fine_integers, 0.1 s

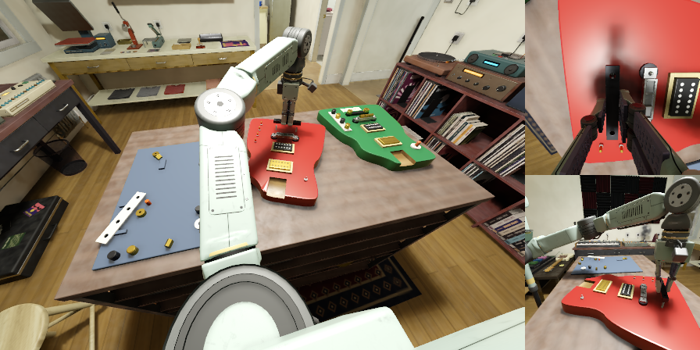R 820 -267 99, 0 0 -100, -91 42 0, 17. Base. Head -14 48. Camera 232 -19 466, 65 -16 -74, -24 -97 0
81998,-26678,9887,16987,-26427,63,1688,0,0,0,-2426,8379

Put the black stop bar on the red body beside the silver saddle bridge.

82119,-26606,8788,16962,-26448,102,1,-1,3,0,-2415,8379
